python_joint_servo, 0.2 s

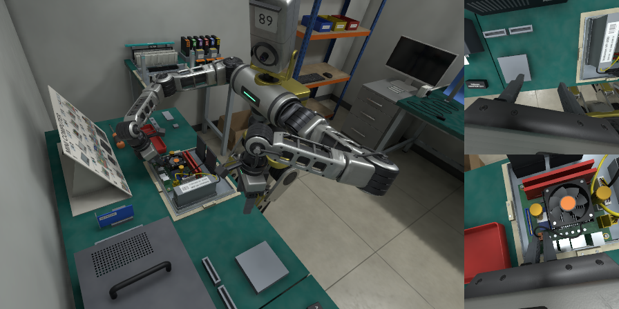R joints 79 15 -89 64 -76 103 -130, 434 -82 51, -50 -1 -87, 0 100 -1, 8. L joints 139 76 -123 121 107 -97 22, 338 330 219, 1 0 -100, -34 -94 0, 69. Torso joints 373. Base. Camera 677 675 777, -47 -60 -64, -84 52 13
right.servo_j([1.370, 0.270, -1.560, 1.112, -1.332, 1.800, -2.271])
right.gripper.move(0.008)
left.servo_j([2.426, 1.334, -2.152, 2.107, 1.859, -1.693, 0.388])
left.gripper.move(0.069)
torso.move(0.373)
base.move(0.000, 0.000, 0.000)

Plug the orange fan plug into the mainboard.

right.servo_j([1.353, 0.274, -1.571, 1.125, -1.348, 1.774, -2.268])
right.gripper.move(0.000)
left.servo_j([2.425, 1.328, -2.151, 2.099, 1.863, -1.693, 0.386])
torso.move(0.372)
